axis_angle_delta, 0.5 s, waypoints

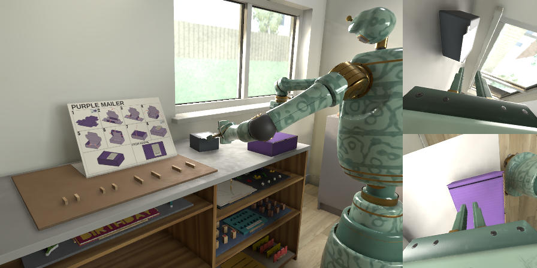R 581 -79 142, 4 1 -100, -100 -8 -4, 14. L 655 289 120, 87 -44 -22, 23 -4 97, 26. Base. Camera -396 1175 440, 79 -57 -23, -59 -81 1

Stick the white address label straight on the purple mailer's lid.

right position: 0.9 -0.7 0.3; rotation: -0.84 0.31 -0.44 0.1
left position: 1.4 3.2 -1.0; rotation: 0.95 0.06 -0.31 4.7
base: 0.0 0.0 0.0
